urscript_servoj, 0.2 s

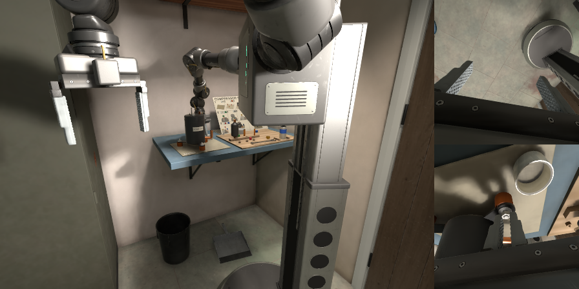R joints 105 41 136 83 50 41 31, 307 -600 60, -22 40 -89, -88 -47 0, 13. L joints 135 44 -126 133 -67 22 -53, 401 300 283, 0 0 -100, -73 -69 0, 110. Torso joints 796. Base. Camera 206 650 356, 2 -96 -28, -100 -1 -3
servoj([1.8302, 0.7162, 2.3665, 1.4428, 0.8648, 0.7183, 0.5431]) # right
rq_move(226) # right
servoj([2.3613, 0.7646, -2.1912, 2.3236, -1.1715, 0.3765, -0.9258]) # left
rq_move(0) # left
set_torso([0.796])
set_base([0.000, 0.000, 0.0000])

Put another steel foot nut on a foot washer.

servoj([1.8563, 0.7576, 2.3849, 1.4531, 0.8513, 0.7089, 0.6211]) # right
rq_move(249) # right
servoj([2.3620, 0.7629, -2.1900, 2.3250, -1.1713, 0.3774, -0.9228]) # left
set_base([0.000, 0.000, 0.0005])
